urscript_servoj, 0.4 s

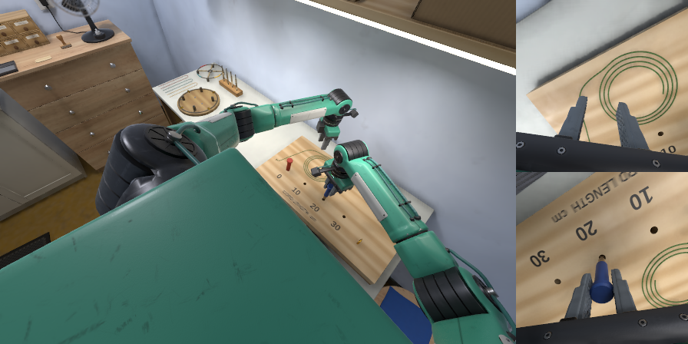R joints 55 -12 -77 62 51 -90 85, 536 199 120, 0 0 -100, 25 97 0, 25. L joints 48 37 -48 68 55 -90 -14, 682 374 127, -1 0 -100, -54 -84 0, 38. Torso joints 800. Base. Camera 99 61 780, 34 45 -83, 80 -60 0
servoj([0.9662, -0.2160, -1.3501, 1.0743, 0.8840, -1.5664, 1.4750]) # right
rq_move(198) # right
servoj([0.8419, 0.6428, -0.8323, 1.1934, 0.9596, -1.5707, -0.2373]) # left
rq_move(166) # left
set_torso([0.800])
set_base([0.000, 0.000, 0.0000])

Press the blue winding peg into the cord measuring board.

servoj([0.9534, -0.2227, -1.3558, 1.0449, 0.8740, -1.5427, 1.4608]) # right
rq_move(255) # right
servoj([0.7825, 0.6271, -0.8231, 1.1636, 0.9244, -1.5050, -0.1423]) # left
rq_move(191) # left
set_base([0.000, 0.000, 0.0002])
